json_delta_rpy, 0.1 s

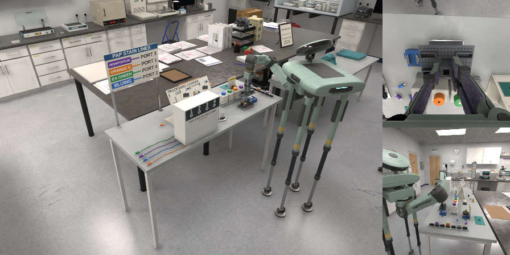R 315 388 1062, -1 0 -100, -51 86 1, 22. Base. Camera -1585 1237 2023, 82 -16 -55, -20 -98 -1

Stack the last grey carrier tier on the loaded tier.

{"arm": {"position": {"x": -0.2, "y": -0.1, "z": -12.6}, "grip": 0.00}}
